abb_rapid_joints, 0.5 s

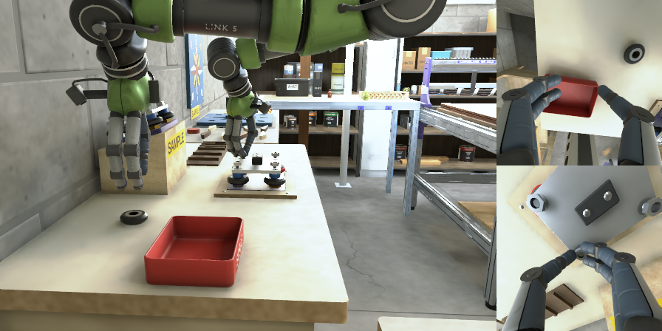R joints -20 31 46 -32 -100 -55, 581 -95 70, 0 1 -100, 24 97 1, 6, tips 0 -12 144, 12 11 145, -12 12 145. L joints 25 18 77 40 -96 90, 558 368 131, 0 0 -100, 37 -93 0, 54, tips 0 36 145, 12 -35 146, -12 -35 146. Torso joints 829. Base. Camera 176 871 291, 36 -90 -24, -93 -37 0
T_ROB_R: MoveAbsJ [-20.4,31.0,45.9,-32.2,-100.2,-54.7], vmax, fine, tool0;
T_ROB_R: g_MoveTo 6.4;
T_ROB_R: Set_thumb [0.0,-12.3,143.8];
T_ROB_R: Set_index [11.5,10.5,145.4];
T_ROB_R: Set_middle [-11.5,11.7,145.3];
T_ROB_L: MoveAbsJ [25.2,18.1,76.5,40.1,-95.7,90.4], vmax, fine, tool0;
T_ROB_L: g_MoveTo 53.5;
T_ROB_L: Set_thumb [0.0,35.9,145.4];
T_ROB_L: Set_index [11.5,-34.7,146.5];
T_ROB_L: Set_middle [-11.5,-34.7,146.5];
Set_torso [829.1];
Set_base [0.0,0.0,0.0];

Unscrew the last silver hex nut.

T_ROB_R: MoveAbsJ [-20.6,15.4,70.0,-36.2,-65.3,-114.3], vmax, fine, tool0;
T_ROB_R: g_MoveTo 0.0;
T_ROB_R: Set_thumb [0.0,-0.9,139.0];
T_ROB_R: Set_index [11.5,1.2,142.0];
T_ROB_R: Set_middle [-11.5,3.2,142.2];
T_ROB_L: MoveAbsJ [25.2,18.2,76.3,40.1,-95.6,90.4], vmax, fine, tool0;
T_ROB_L: g_MoveTo 54.0;
T_ROB_L: Set_thumb [0.0,36.2,145.4];
T_ROB_L: Set_index [11.5,-34.4,146.6];
T_ROB_L: Set_middle [-11.5,-34.4,146.6];
Set_base [-0.1,0.0,0.0];
